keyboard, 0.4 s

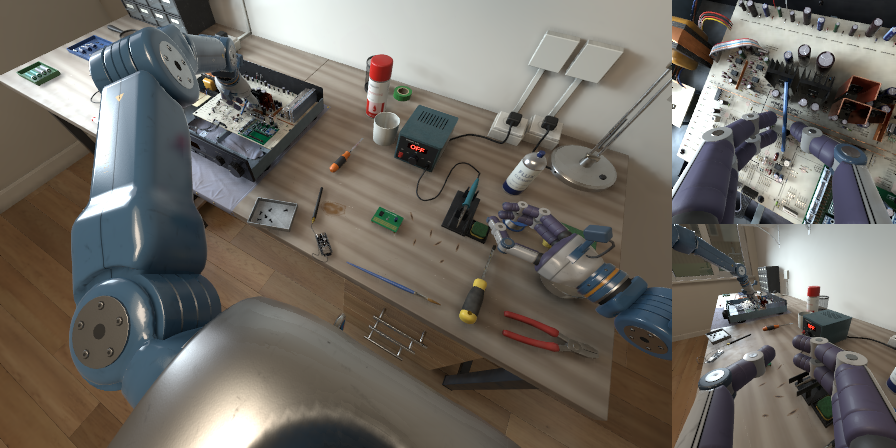R 298 427 269, -56 17 81, 83 0 56, 19, tips 0 -18 145, 12 17 147, -12 18 147. L -296 547 769, -8 89 45, 96 20 -21, 14, tips 0 16 145, 12 -16 146, -12 -15 146. Camera 607, -1 86 52, 100 1 0

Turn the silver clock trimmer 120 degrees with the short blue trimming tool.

L> f1 x1 thumb 0 -2 1 index 0 4 1 middle 0 4 0
